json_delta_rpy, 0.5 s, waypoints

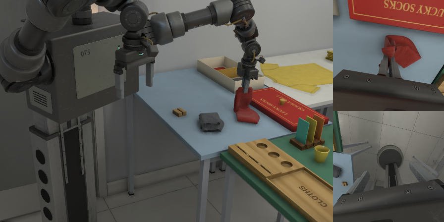R 315 -36 380, 0 0 -100, 0 -100 0, 110. L 255 762 113, -5 4 -100, 86 -50 -6, 6. Base. Camera 1056 -813 822, -56 70 -43, 77 64 3

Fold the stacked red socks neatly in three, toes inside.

{"right": {"position": {"x": 0.1, "y": -0.2, "z": -0.2}}, "left": {"position": {"x": 56.7, "y": -56.3, "z": -41.5}, "rotation": {"roll": 3.1, "pitch": 5.6, "yaw": -15.0}, "grip": 0.00}}
